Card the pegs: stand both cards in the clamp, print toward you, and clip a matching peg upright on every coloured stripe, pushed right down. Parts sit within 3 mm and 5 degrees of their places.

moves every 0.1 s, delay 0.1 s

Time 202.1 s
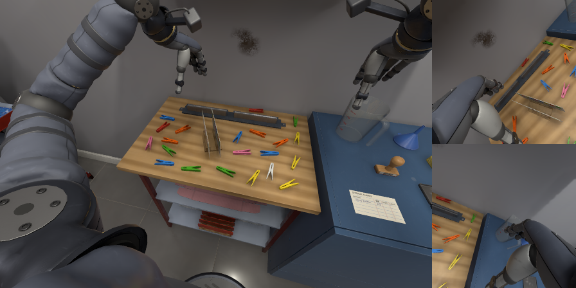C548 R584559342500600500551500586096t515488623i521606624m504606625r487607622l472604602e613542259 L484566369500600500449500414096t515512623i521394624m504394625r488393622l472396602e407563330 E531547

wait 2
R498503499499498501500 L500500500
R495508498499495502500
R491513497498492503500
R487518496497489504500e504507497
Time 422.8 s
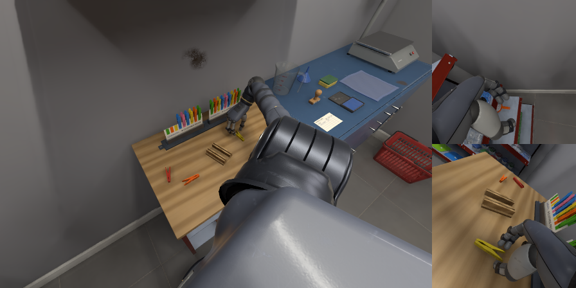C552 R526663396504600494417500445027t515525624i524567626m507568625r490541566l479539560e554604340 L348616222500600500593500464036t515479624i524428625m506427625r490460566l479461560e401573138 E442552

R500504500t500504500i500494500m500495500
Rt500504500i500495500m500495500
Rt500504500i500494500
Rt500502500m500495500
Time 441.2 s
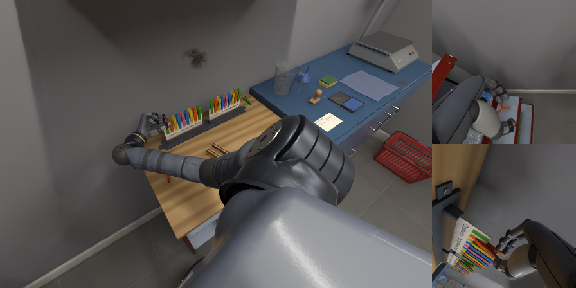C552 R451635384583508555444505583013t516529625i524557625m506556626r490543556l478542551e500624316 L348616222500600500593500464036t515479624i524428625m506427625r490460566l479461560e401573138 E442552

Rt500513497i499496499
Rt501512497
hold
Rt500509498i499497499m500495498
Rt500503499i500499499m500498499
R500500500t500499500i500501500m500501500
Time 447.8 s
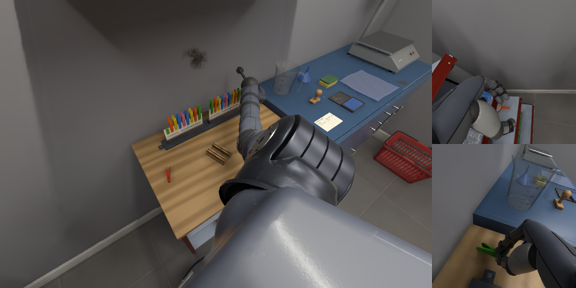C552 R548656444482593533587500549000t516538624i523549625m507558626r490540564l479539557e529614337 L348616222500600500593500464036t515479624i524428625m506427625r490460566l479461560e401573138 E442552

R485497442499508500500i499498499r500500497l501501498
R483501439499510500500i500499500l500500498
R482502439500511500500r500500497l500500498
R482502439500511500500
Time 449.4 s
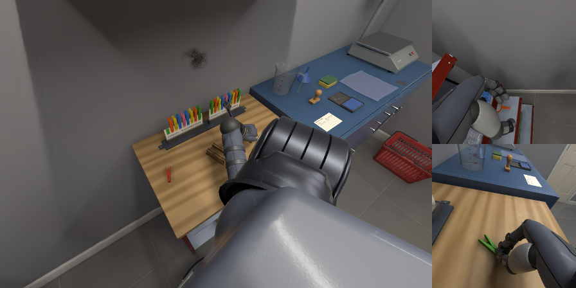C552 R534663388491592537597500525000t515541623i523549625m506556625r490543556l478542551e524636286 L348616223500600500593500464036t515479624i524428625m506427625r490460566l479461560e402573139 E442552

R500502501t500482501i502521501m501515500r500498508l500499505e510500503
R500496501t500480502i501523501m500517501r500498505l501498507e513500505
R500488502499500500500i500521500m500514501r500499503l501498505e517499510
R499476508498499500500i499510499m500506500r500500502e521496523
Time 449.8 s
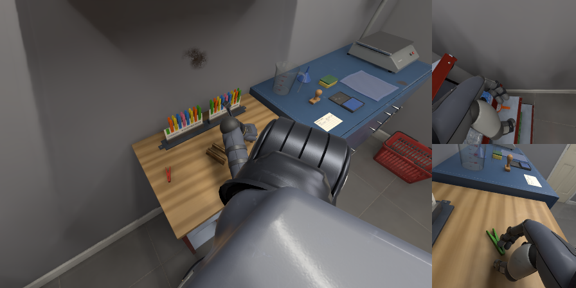C552 R533662388491593536597500525031t515524624i525569626m506571625r490541562l478540557e529636286 L348616222500600500593500464036t515479624i524428625m506427625r490460566l479461560e402573138 E442552

R497470514496496499500i499502499m500501500l500500501e518494532
R496479516491485496500m500498500r500500502l500500501
R496492515487472495500i500498500r500500502e518493521
R498497512489465495500
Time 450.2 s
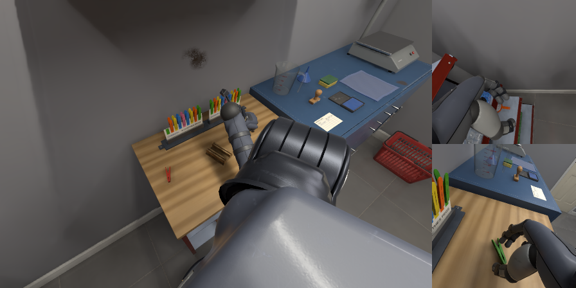C552 R532652393490596525591499541038t515521625i524574625m506573625r490541564l478539559e537634297 L348616222500600500593500464036t515479624i524428625m506427625r490460566l479461560e402573138 E442552

R500498508494463495500
R500499505497462496500
R500499504497462497500
R500499504498462497500e542483501
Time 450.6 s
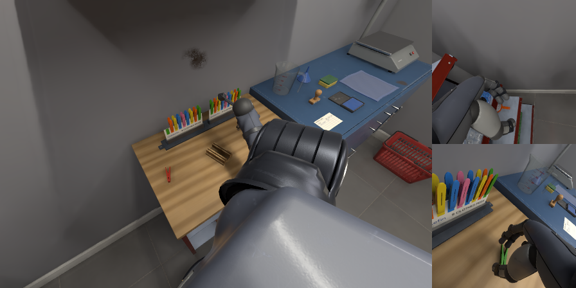C552 R531652396488599508555500583037t515521625i524573625m506573626r490541566l478539559e550631300 L348616222500600500593500464036t515479624i524428625m506427625r490460566l479461560e401573138 E442552

R499499504499461498500e543480503
R499499504500461498500e540478505
R500499504501462499500
R500500503501462499500
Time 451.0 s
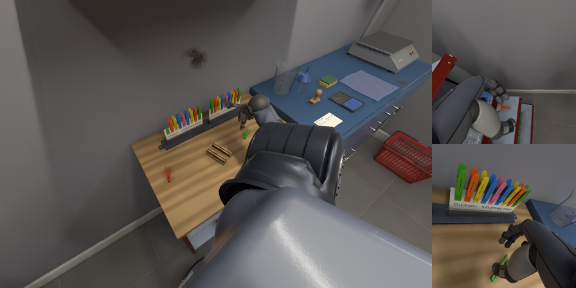C552 R531652397490600500500500600037t515521625i524573625m506573626r490541566l478539559e568622302 L348616222500600500593500464036t515479624i524428625m506427625r490460566l479461560e401573138 E442552

R500500503500462499500
R500500503500462500500
R500501503501462500500
R500502502501462500500e504483523
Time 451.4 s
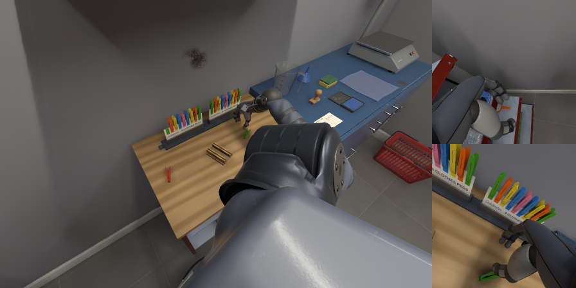C552 R531652398493600495445501583037t515521625i524573625m506573626r490541566l478539559e580610308 L348616222500600500593500464036t515479624i524428625m506427625r490460566l479461560e401573138 E442552

R499502502501462500500
R498502502501461500500
R499503502501461500500
R499504502500461500500
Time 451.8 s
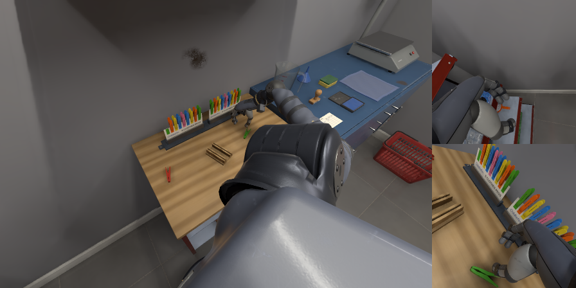C552 R531653399498600493408500539037t515521625i524573625m506573626r490541566l478539559e580603320 L348616222500600500593500464036t515479624i524428625m506427625r490460566l479461560e401573138 E442552

R499505502500462500500
R499506502500466500500
R500509501500471500500
R500512500501482500500
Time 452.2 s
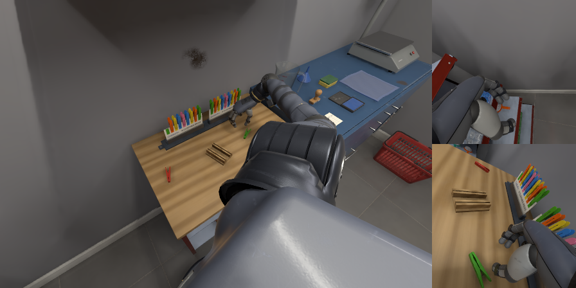C552 R530655400501600493401500486037t515521625i524573625m506573626r490541566l478539559e572597334 L348616222500600500593500464036t515479624i524428625m506427625r490460566l479461560e401573138 E442552

R500513500501493500500
R500509500500498500500
hold
hold
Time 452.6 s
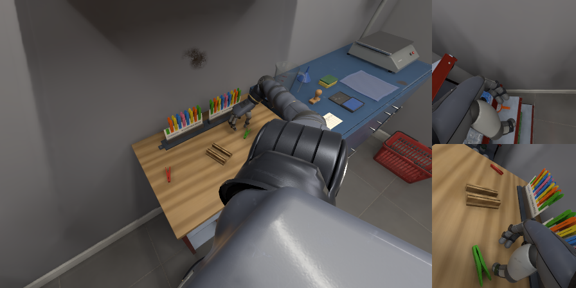C552 R530660400502600493403500474037t515521625i524573625m506573626r490541566l478539559e567597339 L348616222500600500593500464036t515479624i524428625m506427625r490460566l479461560e401573138 E442552

hold
R501486500
R503474500500502500500
R509475499500510500500
R515485499500521500500
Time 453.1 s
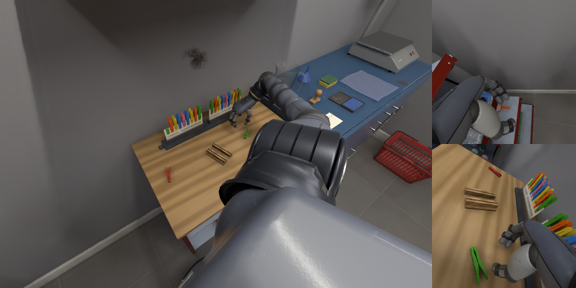C552 R531654400502600493403500476037t515521625i524573625m506573626r490541566l478539559e569595338 L348616222500600500593500464036t515479624i524428625m506427625r490460566l479461560e402573138 E442552

R517494500500531500500
R516502501500536500500
R516511502500534500500
R515518502500528500500
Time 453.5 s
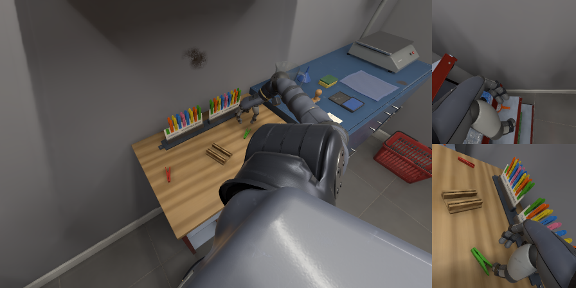C552 R537651400499600493402500518037t515521625i524573625m506573626r490541566l478539559e578598327 L348616222500600500593500464036t515479624i524428625m506427625r490460566l479461560e401573138 E442552

R509521501500517500500
R503520500
R501512500500501500500
hold
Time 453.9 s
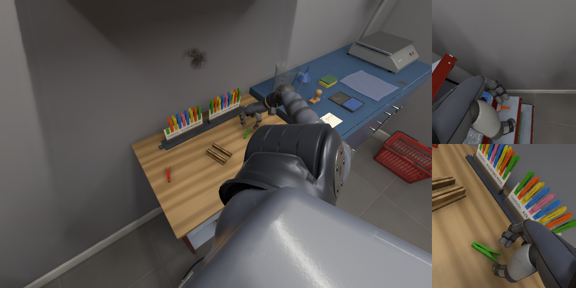C552 R542659401497600493410500544037t515521625i524573625m506573626r490541566l478539559e580604320 L348616222500600500593500464036t515479624i524428625m506427625r490460566l479461560e401573138 E442552

hold
hold
hold
R499506500t500505500i500497501m500495500
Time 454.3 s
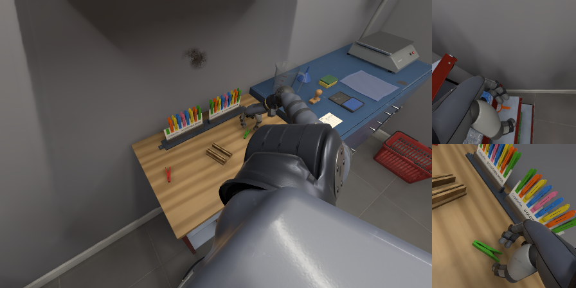C552 R542660401497600493410500544037t515521625i524573625m506573626r490541566l478539559e579604319 L348616222500600500593500464036t515479624i524428625m506427625r490460566l479461560e401573138 E442552

R498512500t500506500i500496501
R499512499t500506500i500495500m500494500
R500508499501499500500t500506500i500493500m500494500
Rt500505500i500493500m500494500
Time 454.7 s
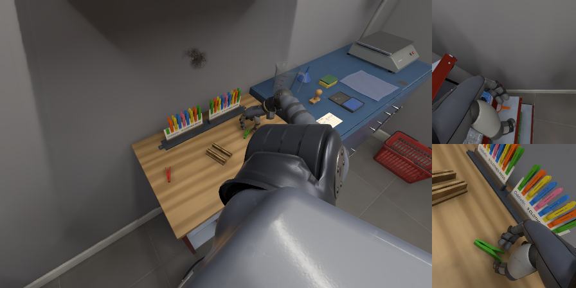C552 R541664401497600493410500544028t515526625i524569626m506568626r490541566l478539559e578605319 L348616222500600500593500464036t515479624i524428625m506427625r490460566l479461560e401573138 E442552

R500501500500500500500t500505500i500494500m500494500
Rt500505500i500493500m500494500
Rt499501500i500493500m500499500
Rt499502499i500497499m500498499
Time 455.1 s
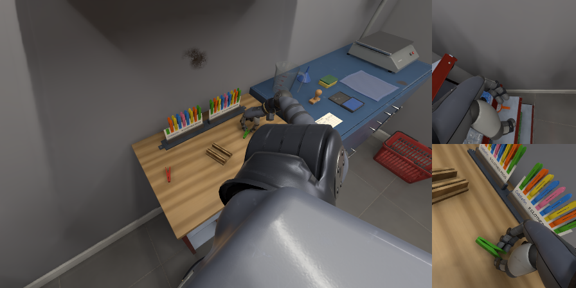C552 R541664401497600494410500544016t516531625i524562626m506562626r490541566l478539559e578606319 L348616222500600500593500464036t515479624i524428625m506427625r490460566l479461560e401573138 E442552

Rt501514495i499495497m500494497r500500499l501500499
Rt503526491i498491496m499489495r500500497l501500497
R500498500t504532487i497486495m499485493
R500489498t504530488i497486495r500500497
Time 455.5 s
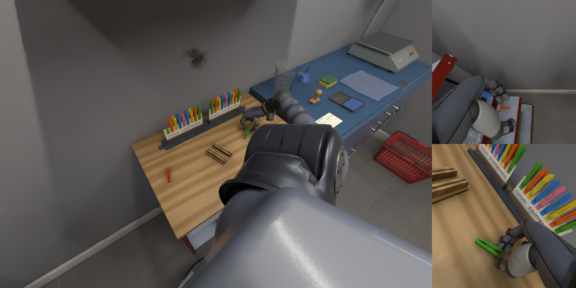C552 R541665401497600494410500544013t515532624i524560625m507561625r490541564l479539558e578606319 L348616222500600500593500464036t515479624i524428625m506427625r490460566l479461560e401573138 E442552

R500477495t503526489i497484494r500500497l501500498
R499466484l501501498e519489486
R496460473501501500500t503517493i498488495m499492496r500500497l500500498
R488463468506502497500l500500498
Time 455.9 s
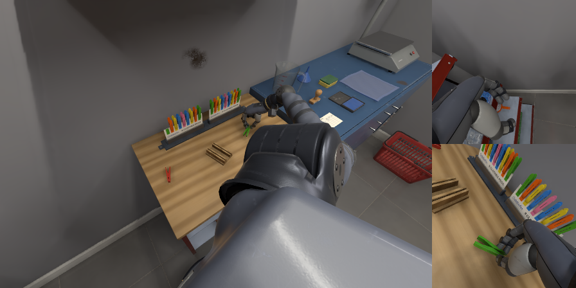C552 R541656397497600494410500544006t515537623i524558625m506558624r490541561l479540555e583603316 L348616222500600500593500464036t515479624i524428625m506427625r490460566l479461560e401573138 E442552

R479470469512504494500t504520492i498488495m499490496r500501497l500500498
R471477475517507491500t504525490i497487495m499489495l500501498
R466482482521508489500t504527488i497486494m500488494r500501498l500501498
R463485487522508487500r500501498e491516487
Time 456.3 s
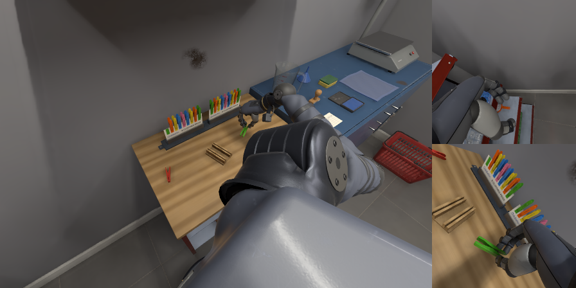C552 R533642386506599511413500550008t515535624i524558625m506558625r490541558l479540553e590602302 L348616222500600500593500464036t515479624i524428625m506427625r490460566l479461560e401573138 E442552

R461486490522509487500t504522491i498487495m500490495l500501499e480524496
R460488492522509486500t504523490i498486495r500501499e473528504
R460489493521509485500t504524489i498486494m498489494r499501499e466529510
R460489492521509485500t504525489m499489495e460527516
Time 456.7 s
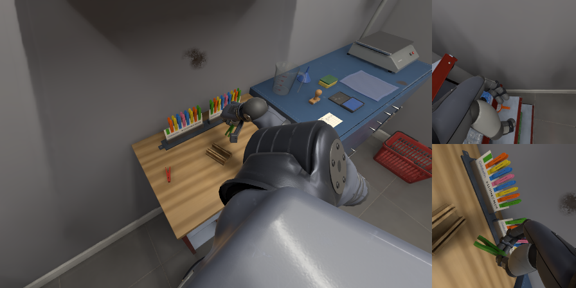C552 R517636381529587540420499560006t515536623i523558625m507557624r490542556l478541551e582612299 L348616222500600500593500464036t515479624i524428625m506427625r490460566l479461560e401573138 E442552

R459490491520509484500e455526519
R457491490518508484500t504522491i498487495m500491496e448525520
R455491489517508484500t504524489i497486494m499489494
R453492488516508484500
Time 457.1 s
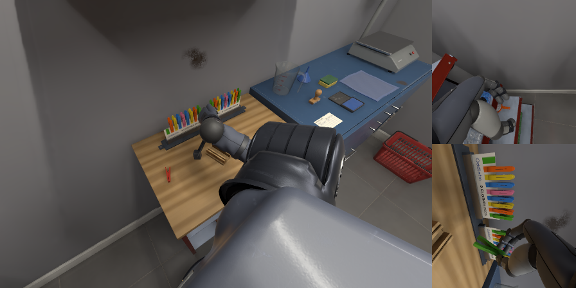C552 R500630378553563557429497570006t515537623i524558625m507557624r490543556l478542551e562623307 L348616222500600500593500464036t515479624i524428625m506427625r490460566l479461560e401573138 E442552

R451493487515507485500
R449493487513506486500m499490495
R448493488512506487500t504517494i499489496m500493497r500501500e434508496
R447493490511506488500t504516494m500494497e434504489
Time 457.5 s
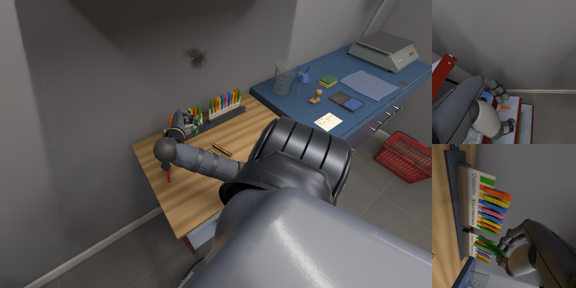C552 R479626373571536561436496577005t515537623i523558625m506557624r490543556l478542551e535630312 L348616222500600500593500464036t515479624i524428625m506427625r490460566l479461560e401573138 E442552

R445494491510505488500
R445495494508505489500i498490496e440488503
R446497499506504491500e443483505
R453500508504502495500t503520493i497489496m499491496e451482504
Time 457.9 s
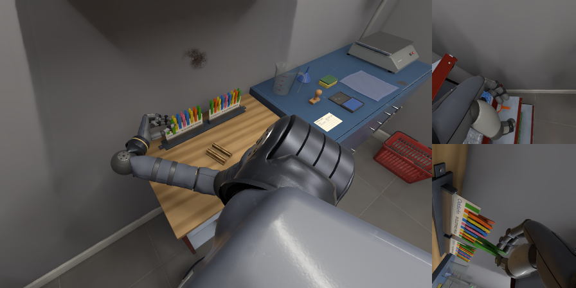C552 R455623369581513557443495582009t516535624i524559625m507559625r490543556l478542551e507629310 L348616222500600500593500464036t515479624i524428625m506427625r490460566l479461560e402573138 E442552

R462504515t503523491i497487495m499489495
R478507516t503526489i497486494m499488494
R493508514t504527488i497485494
R500506509t504526489
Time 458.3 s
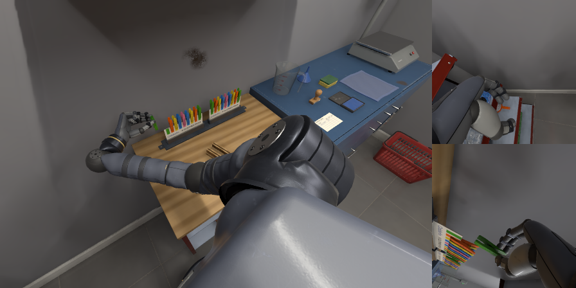C552 R439623373583506556445495583008t516535624i524559625m507558625r490543556l478542551e490621311 L348616222500600500593500464036t515479624i524428625m506427625r490460566l479461560e402573138 E442552

Rt504522491i498487495m499491496
Rt503516494i499489496m499493497
Rt503517494
hold
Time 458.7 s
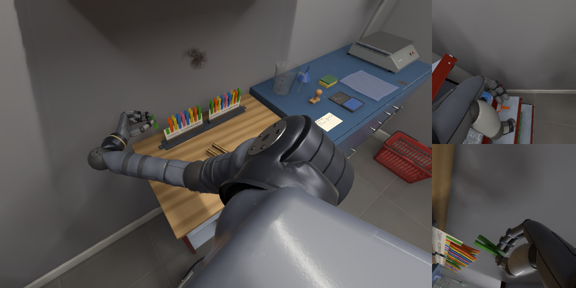C552 R438624376582507556444495583008t516536624i524559625m506558625r490543556l478542551e489621312 L348616222500600500593500464036t515479624i524428625m506427625r490460566l479461560e401573138 E442552

hold
hold
hold
R507503503498500497500
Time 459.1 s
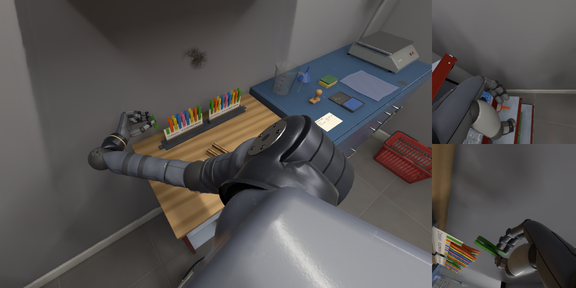C552 R438625376582507556444495583010t516534624i524559625m506558625r490543556l478542551e489621312 L348616222500600500593500464036t515479624i524428625m506427625r490460566l479461560e401573138 E442552

R514506506496500494500
R517507509497500496500
R517507510
R513509508
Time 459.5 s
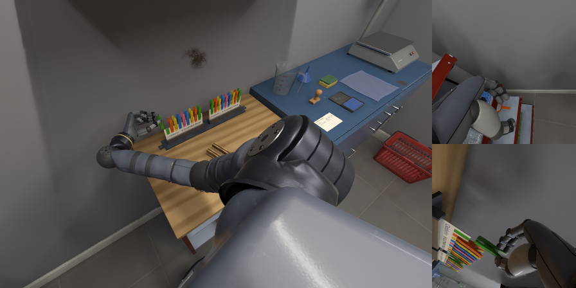C552 R444627379583505556444501583010t516534624i524559625m506558625r490543556l478542551e494622313 L348616222500600500593500464036t515479624i524428625m506427625r490460566l479461560e401573138 E442552

R507511504
R502512502
R500511500
R500508500
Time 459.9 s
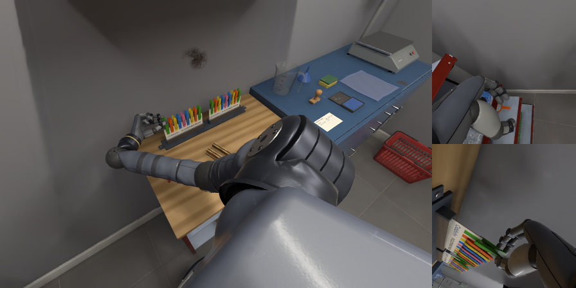C552 R447632380583505556444501583010t516534624i524559625m506558625r490543556l478542551e497624314 L348616222500600500593500464036t515479624i524428625m506427625r490460566l479461560e402573138 E442552

R500506500
R500503500
hold
hold
Rt501516495i498491497m500495498
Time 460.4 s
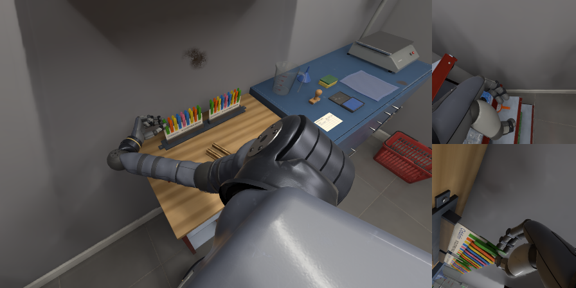C552 R447634380583505556444501583010t516534624i524559625m506558625r490543556l478542551e497624313 L348616222500600500593500464036t515479624i524428625m506427625r490460566l479461560e401573138 E442552

Rt501514496i498493498m500496499
R500501500t501512497m500497499
R500502500t501511497i498494498
R500504500i499494498
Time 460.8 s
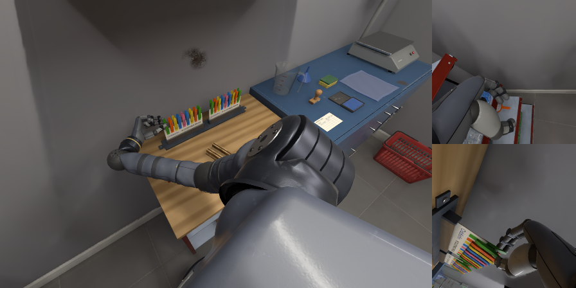C552 R447634380583505556444501583013t515532625i524560626m506560626r490543556l478542551e496624313 L348616222500600500593500464036t515479624i524428625m506427625r490460566l479461560e401573138 E442552

R500504500t501511497
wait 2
Rt501508498i499496499m500497499
Rt500503499i500499499m500499499
Rt500499500i500501500m500501500
R501499500t500498500i500502500m500502500
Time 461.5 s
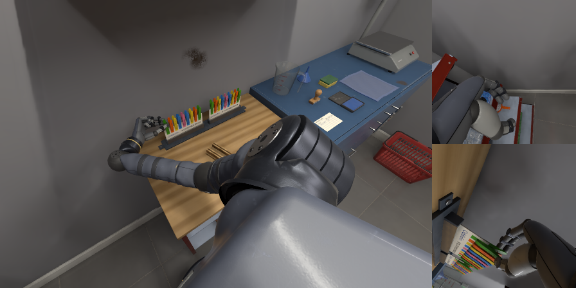C552 R447635380583505556444501583015t515531625i524560625m506561626r490543556l478542551e496624313 L348616222500600500593500464036t515479624i524428625m506427625r490460566l479461560e401573138 E442552

Rt500497500i500503500m500503500
R499498499t500496500i500504500m500504500
R491493494t500490500i500511500m500511500r500498503l501498502
R485487487r500499503l501497503
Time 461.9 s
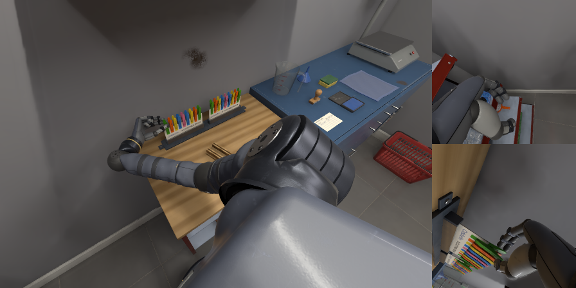C552 R446635380583505556444501583023t515527625i524564626m507565626r490543556l478542551e496624313 L348616222500600500593500464036t515479624i524428625m506427625r490460566l479461560e401573138 E442552

R492480479t500495499m500506499r500498506l500498505
R504475475r500499503
R516473483r500500502l500500502
R523475495r500500502l501500502
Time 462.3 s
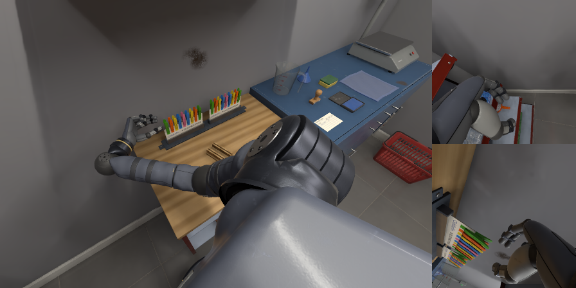C552 R445625371582505556444501583037t515521624i524573626m507573625r490541561l478539556e495624310 L348616222500600500593500464036t515479624i524428625m506427625r490460566l479461560e402573138 E442552

R521482503500501499500
R514489506r500500502l501500502
R506494504r500500502l500500502
Rr500500502
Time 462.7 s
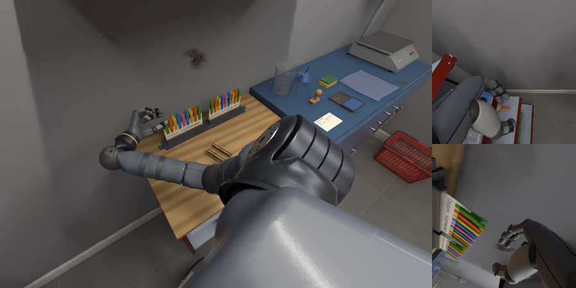C552 R452618372583505556444501583037t515521624i524573626m507573625r490541563l479539558e502626312 L348616222500600500593500464036t515479624i524428625m506427625r490460566l479461560e401573138 E442552

hold
Rr500499501
R502501501t500503500i500495500m500496500r500499501
R512502507t500504500i500494500m500495500
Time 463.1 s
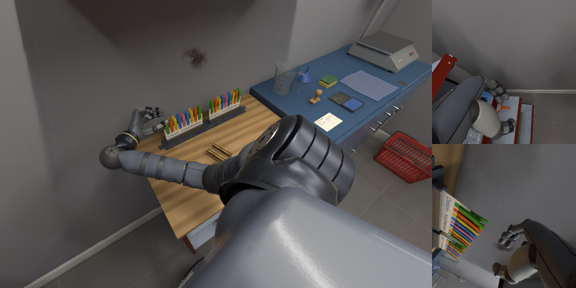C552 R452618372583504556444501583037t515521624i524573626m507573625r490541565l478539559e502626313 L348616222500600500593500464036t515479624i524428625m506427625r490460566l479461560e401573138 E442552

R524504514t500504500i500494500e521507498
R538506521t500503500i500494499m500495500e533508499
R549508527t500503500i500494499m500495500
R554508530500501500500t500503500i500495500m500495500
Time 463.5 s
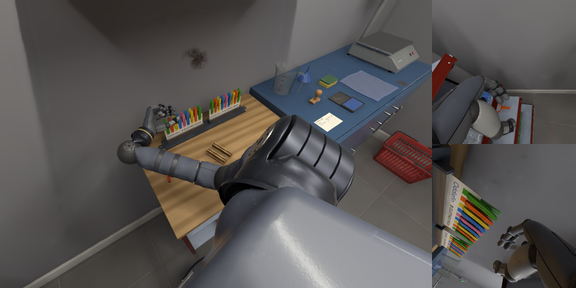C552 R465620379583504556444501583026t515525624i524565625m507566625r490540566l478539559e511629313 L348616222500600500593500464036t515479624i524428625m506427625r490460566l479461560e402573138 E442552

R554508531500502500500t500503500i500496500m500495500
R554507531499503501500t500504500i500496500m500495500
R555506529499504502500i500495500m500495500
R556505528499505503500t499504500m500495500
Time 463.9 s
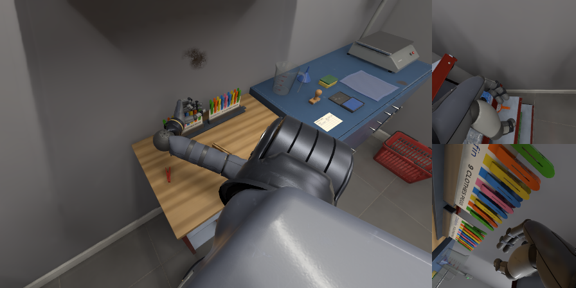C552 R489624392585506553447502585016t516529624i524559625m506560625r490540566l478539559e531628316 L348616222500600500593500464036t515479624i524428625m506427625r490460566l479461560e401573138 E442552

R556505529498505504500t499504500i500496500m500495500
R555505530496505506500t500504500i500495500m500495500e533489506
R554505531495505509500t500504500i500495500m500495500e530488506
R554504531494506512500t500504500i500495500m500496500
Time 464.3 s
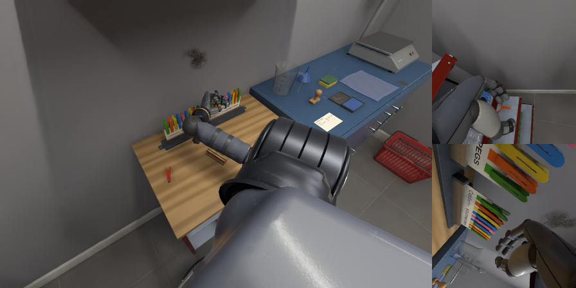C552 R514626405588515545454502589005t515534624i524554626m507554625r490540566l478539559e547624319 L348616222500600500593500464036t515479624i524428625m506427625r490460566l479461560e401573138 E442552

R553503531493506515500t500504500
R550503532492505519500t500504500
R546503533490505523500t500504500
R537503533489504528500t500504500
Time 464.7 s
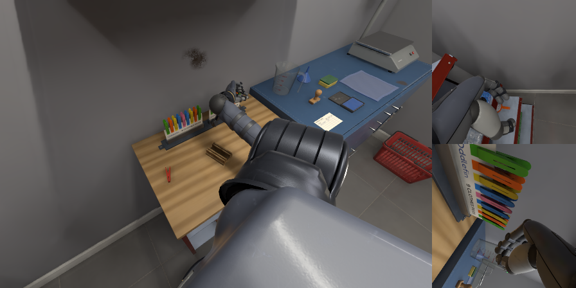C552 R537629419584541535461501592000t515538624i524550625m507551625r490540566l478539559e556620320 L348616222500600500593500464036t515479624i524428625m506427625r490460566l479461560e401573138 E442552

R527503532488504531500
R516502528488503533500t500504499i499498499m500497499r500500499l501500499
R506503524488502535500r500500497l501501498
R497506521488501535500l501500497
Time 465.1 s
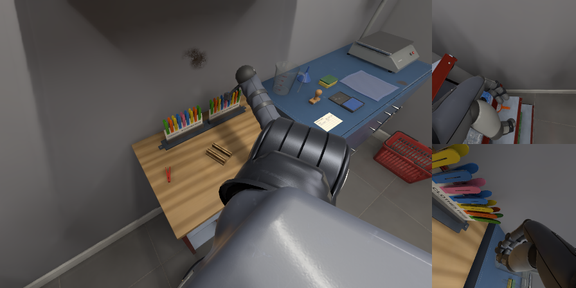C552 R546632431556581519466501594000t515540624i524550625m507550625r490540565l479539559e555615328 L348616222500600500593500464036t515479624i524428625m506427625r490460566l479461560e401573138 E442552

R490509519489501535500t500504499r500500497l500500498
R486512514490501532500r500501498l500501498
R485515510491500526500r500501498
R491517507495500516500
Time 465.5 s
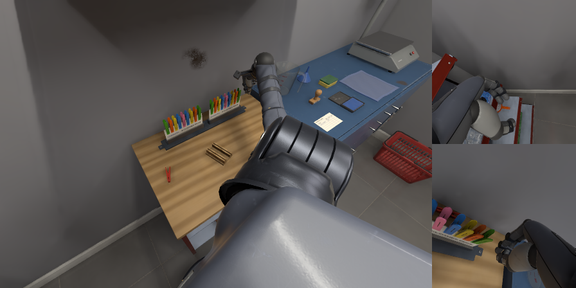C552 R540637438510599503467500595000t515541624i524550625m507550625r490541562l479540556e549609337 L348616222500600500593500464036t515479624i524428625m506427625r490460566l479461560e401573138 E442552

R498516504
R500510501500500501500
hold
hold
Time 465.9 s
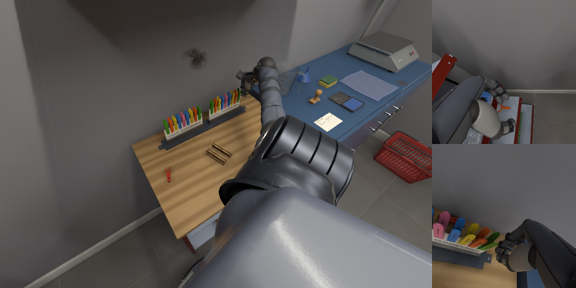C552 R538643440500600500467500595000t515541624i524550625m507550625r490541561l479540555e547607340 L348616222500600500593500464036t515479624i524428625m506427625r490460566l479461560e401573138 E442552

hold
hold
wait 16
R499509500
R498517499
